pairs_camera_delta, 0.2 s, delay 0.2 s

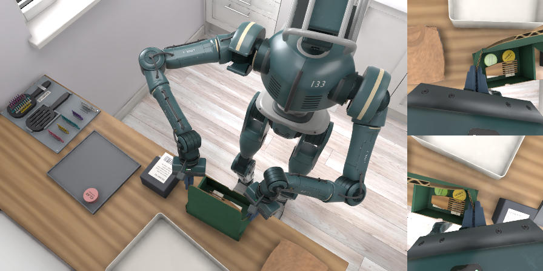R -52 178 1300, -3 76 65, -100 -6 2, 2. L 159 271 1236, -26 68 69, -61 -67 43, 2. Base. Camera 1380, 0 -52 -86

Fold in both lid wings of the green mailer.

R: position x=+16 y=+0 z=+3 rotation rx=-2.4 ry=+9.1 rz=+15.1 grip=+2 | L: position x=-8 y=-9 z=+8 rotation rx=-1.6 ry=-10.9 rz=-13.5 grip=+2 | base forward=+0 left=+0 turn_left=+0.0
